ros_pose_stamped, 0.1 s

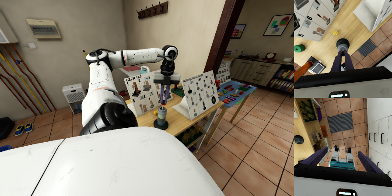R 370 41 374, 0 0 -100, 0 -100 0, 128. L 299 531 201, 0 1 -100, 94 -34 0, 13. Base. Head 77 32. Camera 91 87 524, 20 82 -53, 97 -23 0
right_pose: {position: {x: 0.3702, y: 0.0406, z: 0.3736}, orientation: {x: -1.000, y: 0.000, z: 0.000, w: 0.000}}
right_gripper: {position: 0.1280}
left_pose: {position: {x: 0.2986, y: 0.5308, z: 0.2006}, orientation: {x: -0.817, y: -0.576, z: -0.001, w: 0.003}}
left_gripper: {position: 0.0129}
base: {forward: 0.0000, left: 0.0000, turn_left: 0.000}
head: {pan: 1.336, tilt: 0.564}

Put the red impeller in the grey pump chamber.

right_pose: {position: {x: 0.3704, y: 0.0407, z: 0.3736}, orientation: {x: -1.000, y: 0.000, z: 0.000, w: 0.000}}
left_pose: {position: {x: 0.2964, y: 0.5304, z: 0.1986}, orientation: {x: -0.817, y: -0.576, z: 0.002, w: 0.000}}
left_gripper: {position: 0.0090}
base: {forward: 0.0000, left: 0.0001, turn_left: 0.000}
